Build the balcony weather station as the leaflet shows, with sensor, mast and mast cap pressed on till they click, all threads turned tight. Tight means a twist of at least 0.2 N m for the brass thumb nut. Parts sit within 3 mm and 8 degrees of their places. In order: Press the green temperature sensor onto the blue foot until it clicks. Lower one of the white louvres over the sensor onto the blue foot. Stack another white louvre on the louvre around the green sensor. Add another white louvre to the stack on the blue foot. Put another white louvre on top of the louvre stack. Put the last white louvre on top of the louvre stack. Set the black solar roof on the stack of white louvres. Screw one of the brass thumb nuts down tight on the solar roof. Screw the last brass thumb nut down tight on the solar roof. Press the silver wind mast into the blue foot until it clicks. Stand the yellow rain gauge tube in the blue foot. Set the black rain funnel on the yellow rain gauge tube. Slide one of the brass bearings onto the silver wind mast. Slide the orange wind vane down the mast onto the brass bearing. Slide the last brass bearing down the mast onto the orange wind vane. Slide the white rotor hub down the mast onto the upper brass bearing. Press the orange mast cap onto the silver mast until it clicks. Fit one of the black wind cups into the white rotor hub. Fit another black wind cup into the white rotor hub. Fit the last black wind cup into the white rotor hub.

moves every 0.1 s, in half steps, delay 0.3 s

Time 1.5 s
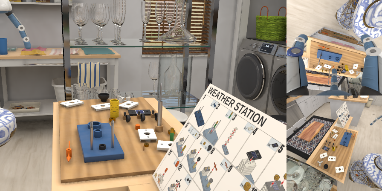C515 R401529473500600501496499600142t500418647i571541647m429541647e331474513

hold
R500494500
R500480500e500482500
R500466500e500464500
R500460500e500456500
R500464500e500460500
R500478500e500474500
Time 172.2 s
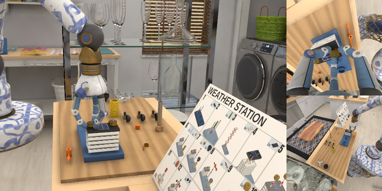C515 R465584474499600502421498562022t500483646i516510647m482509647e402472485

R499498498498606501500
R499498498498606501500i479490488
R500498500500606500500
R500498500500608500500
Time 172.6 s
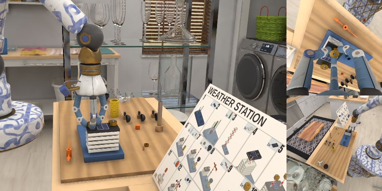C515 R465584474500600502480498598020t500483646i516509647m483509647e403471488

R502498499500608500500
R502498499500608500500
R502498499500606500500i479491488m518488489
R502498499498606501500
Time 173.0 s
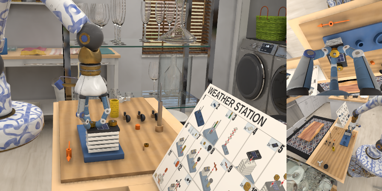C515 R465584474499600502556499583020t500483646i516509647m483509647e404471491

R502498499498606501500
R502498499500606500500
R501498497500608500500
R501498497500600500500
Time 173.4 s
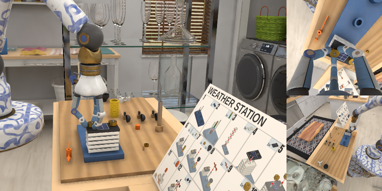C515 R465584474499600502599501517020t500483646i517509647m483508646e405471494

R502498499500564500500t500515493i478493489m517488490
hold
hold
hold
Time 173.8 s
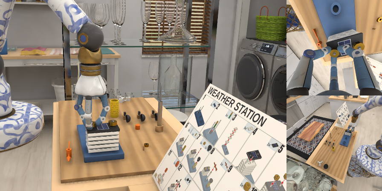C515 R465584474499600502582502442020t500483646i517508647m484508646e406471497

R502498499498546501500
R502498499498592501500
R500498500500610500500
R499498498500604500500i477494488m517488490
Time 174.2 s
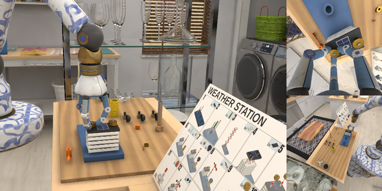C515 R465584474499600502575502434020t500483646i517508647m483507646e406471497

R501498497498566501500
R501498497498524501500
hold
hold
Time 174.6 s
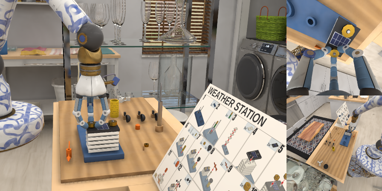C515 R465584474499600502513502401020t500483646i517508647m484507646e407471500

R499498498500548500500
R499498498500596500500
R499498498500612500500
R499498498498608501500
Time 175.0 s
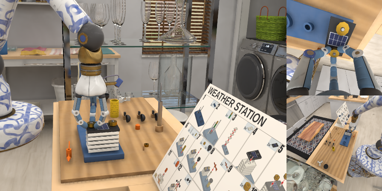C515 R465584474499600501502501400020t500483646i516508647m483507647e407471500

R499498498498568501500
R499498498500526500500
hold
hold
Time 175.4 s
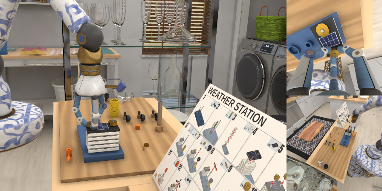C515 R465584474499600501433501426020t500483646i516508647m483507646e408471503

R499498498501534502500
R499498498501568502500
R499498498498580501500
R499498498498576501500t501515492i477495489m516487490e502500506
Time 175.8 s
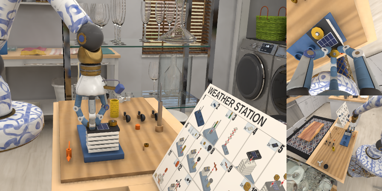C515 R465584474500600502425501434020t500483646i516508647m483507646e409471504

R499498498500548500500
R499498498500518500500
hold
hold
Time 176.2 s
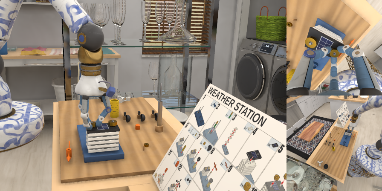C515 R465584474499600501402499481020t500483646i516508647m484507646e410472506

R497498499500534500500
R497498499500562500500
R497498499501548502500
hold
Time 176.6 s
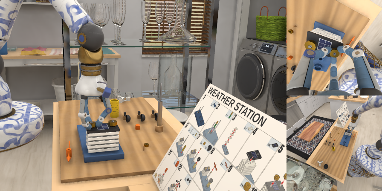C515 R466584474499600501401499488020t500483646i516509647m483507647e410472506

R497498499500504500500
hold
hold
R497498499500496500500t501511494i482496492m512491493
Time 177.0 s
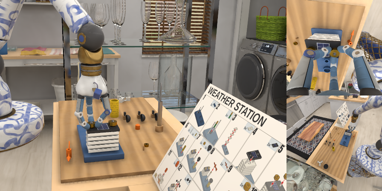C515 R466584474499600502402499518020t500483646i517508647m484507646e411472507

R497498499500490500500t500504498i494499498m504497498
R497498499500472500500t500499500i501500500m499500500
R497498499500450500500t500499500i501501500m499501500
R499500498500422500500t500499500i501501500m499501500
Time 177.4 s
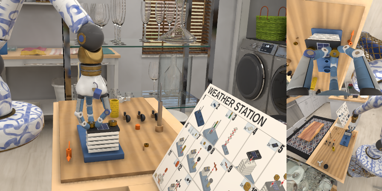C515 R466584474499600501402499518020t500483646i517509647m484507646e410472507

R500500500502404499500t500502499i495498498m506501498
R500500500502396499500t500509496i488494494m514496494
R498500501500400500500t500515493i482490490m519491490
R500500500500436500500t500516492i482488489m520490489
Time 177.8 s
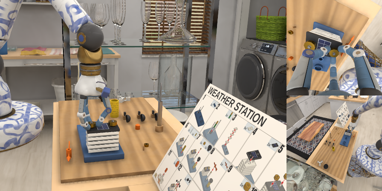C515 R465584473499600501402499482025t500480647i518510647m481507647e410472506

Rt500515493m520494490
R499498498i484485489
hold
Rt500512495i487486492m517496493
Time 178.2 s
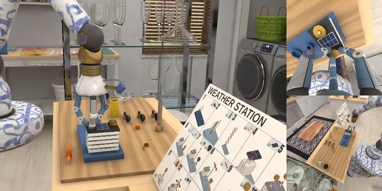C515 R465584474499600501434500425020t500482646i514511646m483504646e409471503

R500498500500524500500t500514494i485486490m519496491
R500498500500562500500t500515493i484485489m520495490
R500500500500588500500m519494490
R502500499498596501500i481488489m517492491
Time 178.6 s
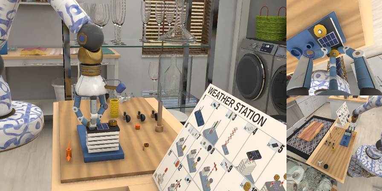C515 R465584474499600502434500425020t500482646i515510646m483504646e409471503

R502500496498572501500i479491489m514488491
R501498497500532500500i477495489m513485490
Ri477497490m512482490
Ri477499490m511481490
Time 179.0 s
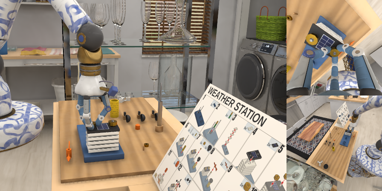C515 R465584474499600502404500472020t500482646i519504646m488511646e410472506

hold
R500500500500524500500i476501490m511479489
R500500500500560500500
R500500500498560501500t501514493i475503490m510477489
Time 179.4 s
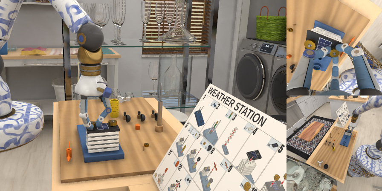C515 R465584474499600502401499485020t500482646i519502646m487511646e410472506

Rt501515493i475505491
R497498499500508500500t501515493i475507491m509474489
R498498501t501515492i475508490
Rt501515493i476505491m511477489
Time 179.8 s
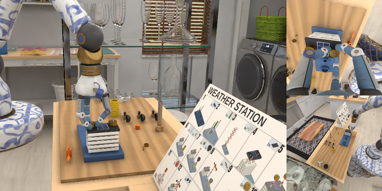C515 R465584474499600501401499515021t500482646i519501646m489514646e411472508

R499500503500500500500t500507497i490499496m507490495
R501500502500496500500t500501500i503494500m500501500
R501500502500480500500t500500499i503495500m499501500
R500500500500460500500t500499499i502498499m498501500
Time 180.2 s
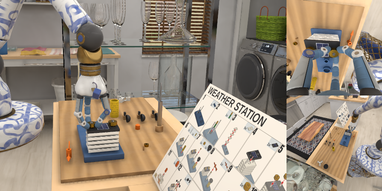C515 R465584473499600501402499518020t500481647i514509646m487513646e410472508

R500500500500434500500t500499499i502498499m497501500
R500500500500410500500i501500499m497498500
R502498499502398499500i498503500m501493500
R501498497502394499500t500499500i498504500m501493500
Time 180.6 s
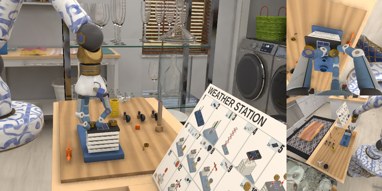C515 R465584474499600501400499503024t500479646i518506647m487515646e410472507

R499500498502420499500m502495500
R500500500500464500500t500503499i494498498m504497497
Rt500509496i488494494m512494493
Rt500514494i481490490m518491489
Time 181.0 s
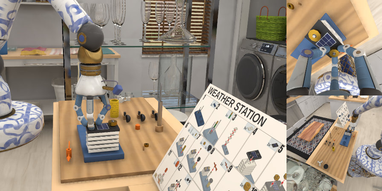C515 R465584474499600502423500436025t500478646i518509646m484510647e409471504

Rt500511496i484491492m517492491
R500498500500524500500t500512495i483490490m519492490
R500498500500560500500t500507497i489493494m513495494
R502500499500584500500i487493493m513494493
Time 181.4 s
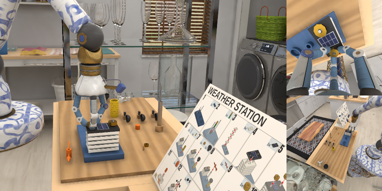C515 R465584474499600502434500424021t500481645i516509646m484507646e409471503

R501500497498592501500t500509496i483494492m512491493e503502508
R501498497498570501500t500508496i484498493m509489493
R500498500500530500500t500507497i485503495m508487494
Rt500508497i484505495m508484493
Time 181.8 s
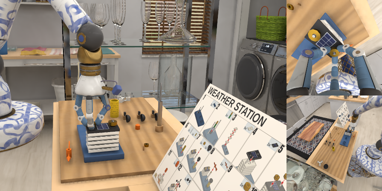C515 R465584474499600502412500453021t500481645i518506646m487511646e409471505

Rt500510496i482504494m509482492
Rt500511495i480504492m511480490
R498498501500502500500t500512494i478504491m511479489
R498498501500512500500i478505491m511478489
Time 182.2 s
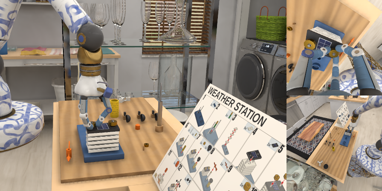C515 R465584473499600502402499482020t500481645i517503645m488513646e410472505

R498498501500546500500i478506491m510478489
R498498501500570500500
R499498503500552500500i478507491m509476489
Ri482501492
hold
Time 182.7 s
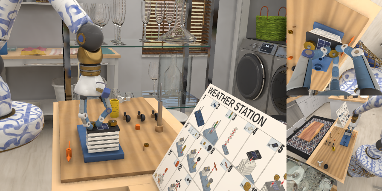C515 R465584473499600502400499496020t500481645i517503645m488513645e410472506

Ri491494495
Rt500510495i498495498m509487493
R504498502500496500500t500503499i500498500m502495499
R504500502500488500500t500499500i501500500m499500500
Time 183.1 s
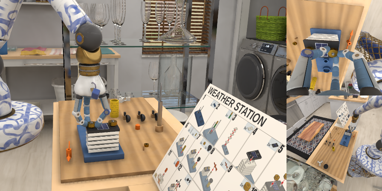C515 R465584473500600502402499519019t500479646i504515642m489512645e410472507

R503500501500470500500t500499500i501500500m498500500
R503500501500448500500t500498500i502500500m497500500
R503500501500422500500t500498500i503500500m497500500
R502500499500402500500t500502501i511493504m495496501
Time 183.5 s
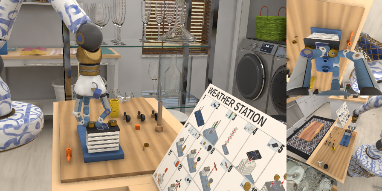C515 R465584473499600502401499512022t500478646i506516643m489514645e410472507

R502498499502394499500t500503501i511493504m495496501
R500498500502404499500t500504500i509494503m496497501
R500500500499442498500t500505500
R500500500500480500500t500503499i497497499m503498499
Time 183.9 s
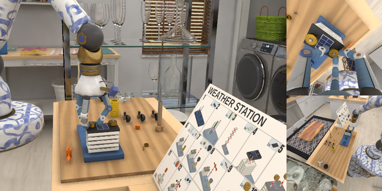C515 R465584474499600501412500453025t500477646i513514645m485512646e409472505

Rt500508496i489494495m510494495
Rt500508496i489494495m511494495
R498500501500508500500
R498500501500542500500t500509496i489494494m511494495
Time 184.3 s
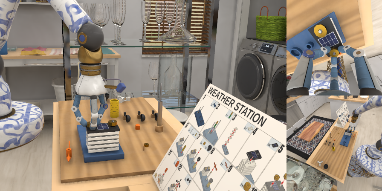C515 R465584474499600501435500424023t500480647i517510646m483510646e408471503

R500500500500576500500i488493494
R500498500500588500500
R499498498500582500500t500510495i484496493m508490494
R498500501500550500500i484500494m507487494
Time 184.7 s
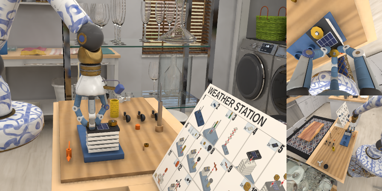C515 R465584474499600502420500440021t500481646i517507646m486510645e409471503

Rt500511495i482502493m508484493
R498498501t500512495i479502492m509482492
Rt500513494i478503491m509480491
R498498501500508500500
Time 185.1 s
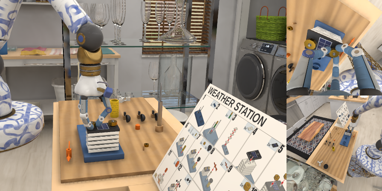C515 R465584474500600502402500483020t500482645i518502645m488513645e409472506

R498498501499542503500i477504491m508479491
R498498501499566503500i477505491m508478491
R498498501500548500500i477507491m507476490
hold
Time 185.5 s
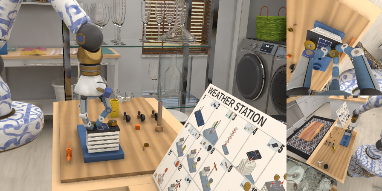C515 R465584473500600502401500489020t500482646i517502645m488513645e409472506

R501500504t501514493i482502492
R502500506
Rt500511495i490498495m509486493
R502500506500496500500t500503499i497500499m502495499
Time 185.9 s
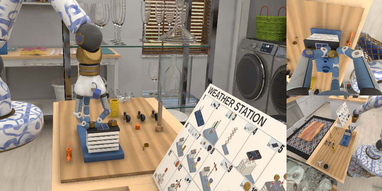C515 R465584473500600502401499516019t500481646i512508645m488514645e410472507

R502500506500488500500t500499500i500501500m499500500
R501500504500468500500t500499500i500501500m498500500
R499500503500446500500t500498500i500501500m497500500
R499500503500420500500i500501499m497500500
R500500500502402499500i502501501m498494501
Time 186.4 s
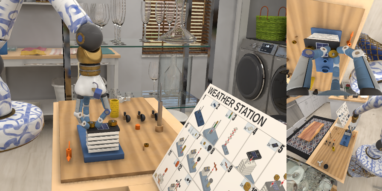C515 R465584473500600501401499512021t500479646i515508645m489515645e410472507

R500498500502394499500
R500498500500404500500i503500501
R499500498500442500500m503497500
Rt500504499i495497498m504497498
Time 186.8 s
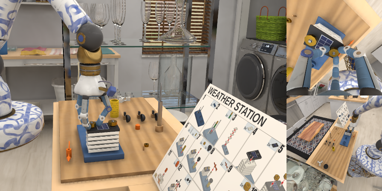C515 R465584474499600501409500458026t500478646i516511646m485514645e409471505

Rt500510496i488492494m511494494
Rt500513495i483490492m515491491
R500498500500508500500t500509496i489493494m512493493
R500498500500540500500
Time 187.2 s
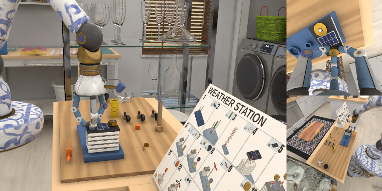C515 R465584473499600501437500422024t500478646i518511646m484509647e408471503

R500498500500572500500
R502498499500584500500t500510496i487495494
R502500499498578501500t500511495i482496492m511491493
R500500500498548501500t500510496i484499494m509489494
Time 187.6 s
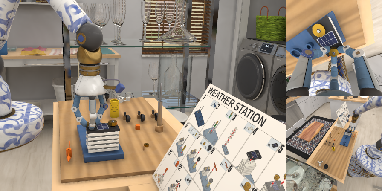C515 R465584473499600502427500431021t500479646i516508646m486508646e408471504

R500498500500518500500t500508496i485502494m507487494
Rt500510496i483502493m508484493
Rt500511495i480502492m510483492
Rt500513494i479502491m511481490
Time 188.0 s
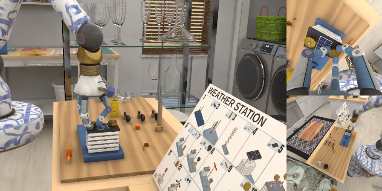C515 R465584473499600501403499475020t500480646i517504645m488512645e409472506

Ri478502491
R498498501i478502491m511480490
Ri481499491m510480490
R501498502i487493492
hold
